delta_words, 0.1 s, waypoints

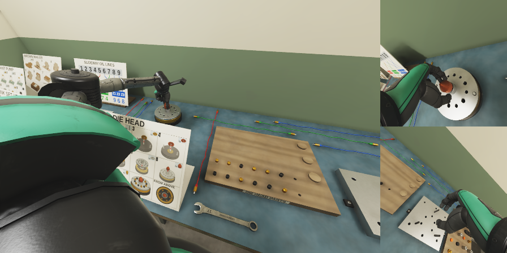R 625 250 138, 1 100 1, 24 -1 97, 31, tips 15 23 124, 24 70 125, 6 70 125, -10 40 66, -21 39 60. L -145 453 711, 0 100 0, 30 0 -96, 38, tips 15 -20 124, 24 -73 125, 6 -73 125, -10 -41 65, -21 -39 59. Base. Head 43 40. Camera 558, -1 66 75, 100 2 0

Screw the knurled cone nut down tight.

R right 1 down 1 tipleft 1 open 1t500500499r500500499l500500500 L right 1 away 1 ccw 37 close 1t500500500i500500500m500500500r500500500l500500501 B500500500 E496500
